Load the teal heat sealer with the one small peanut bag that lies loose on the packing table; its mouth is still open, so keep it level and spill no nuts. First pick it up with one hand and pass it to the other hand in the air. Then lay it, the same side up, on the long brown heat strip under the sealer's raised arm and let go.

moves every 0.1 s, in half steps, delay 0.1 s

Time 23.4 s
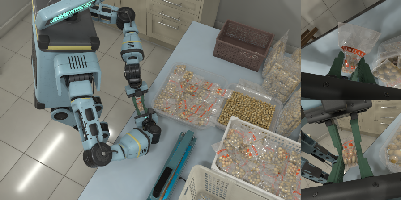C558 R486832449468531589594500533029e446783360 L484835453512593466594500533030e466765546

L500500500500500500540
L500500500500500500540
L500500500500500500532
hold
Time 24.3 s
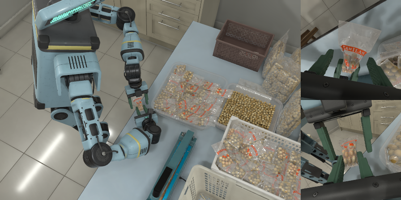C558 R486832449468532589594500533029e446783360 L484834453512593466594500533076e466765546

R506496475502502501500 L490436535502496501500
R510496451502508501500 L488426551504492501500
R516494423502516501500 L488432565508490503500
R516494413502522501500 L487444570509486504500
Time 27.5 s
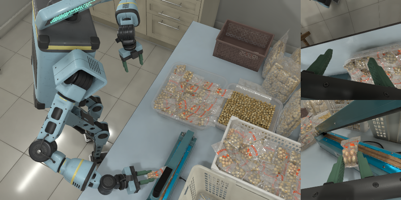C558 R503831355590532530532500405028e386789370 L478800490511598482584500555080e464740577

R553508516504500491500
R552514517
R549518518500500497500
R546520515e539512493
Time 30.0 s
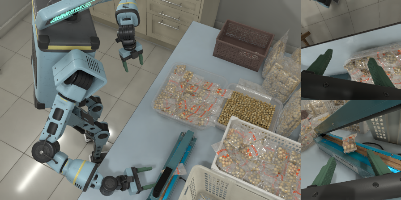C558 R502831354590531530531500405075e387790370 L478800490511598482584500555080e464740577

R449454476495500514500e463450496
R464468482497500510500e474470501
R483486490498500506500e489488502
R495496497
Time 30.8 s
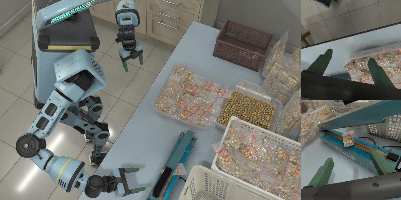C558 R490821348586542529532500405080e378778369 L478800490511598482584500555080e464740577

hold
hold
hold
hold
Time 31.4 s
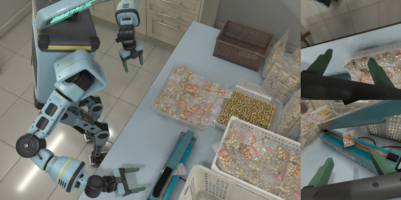C558 R490821348586542529532500405080e378778369 L478800490511598482584500555080e464740577

done
